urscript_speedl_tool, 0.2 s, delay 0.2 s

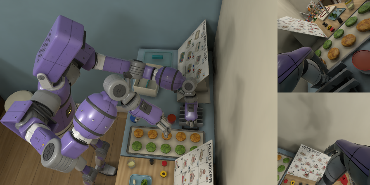R -19 886 502, 0 100 0, 94 0 -35, 96, tips 15 -12 123, 21 106 124, 4 106 125, -13 107 122. L 178 1349 764, 18 98 -4, 13 1 99, 1, tips 15 -38 124, 23 -54 126, 6 -54 125, -10 -41 59. Base. Camera 1395, -6 81 59, 100 8 0

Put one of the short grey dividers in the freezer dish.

speedl(in_tool([0.000, 0.000, 0.000, 0.00, 0.00, 0.00]), a=5) # right
rq_move(0) # right
set_thumb([0.000, 0.000, 0.000]) # right
set_index([0.000, 0.000, 0.000]) # right
set_middle([0.000, 0.000, 0.000]) # right
set_ring([0.000, 0.000, 0.000]) # right
speedl(in_tool([0.040, 0.089, -0.138, -0.01, 0.00, -0.04]), a=5) # left
rq_move(254) # left
set_thumb([0.000, 0.000, 0.000]) # left
set_index([0.000, 0.000, 0.000]) # left
set_middle([0.000, 0.000, 0.000]) # left
set_ring([0.000, -0.004, -0.008]) # left
set_base([0.000, 0.000, 0.00])
